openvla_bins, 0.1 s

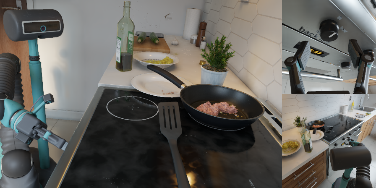R -212 143 666, 88 46 -15, 3 -36 -93, 69. Camera 1250, 8 -91 -40

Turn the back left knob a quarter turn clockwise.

132 128 128 128 128 128 183
